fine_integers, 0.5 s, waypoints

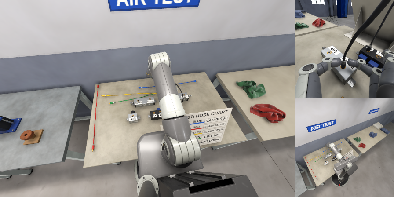R 504 -179 85, -67 -64 -38, -69 72 0, 15, tips 0 -21 158, 30 113 166, 0 17 159, -30 119 162. Base. Camera 9 145 849, 54 -9 -84, -16 -99 0
50361,-17854,8482,7463,-18466,5008,1539,0,-2124,15825,3034,11343,16564,0,1745,15907,-3034,11921,16190,0,0,0

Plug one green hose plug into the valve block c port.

51098,-17075,9143,8511,-18125,5697,2779,0,-2724,15825,3034,12509,15701,0,2405,16025,-3034,12466,15725,12,0,-1
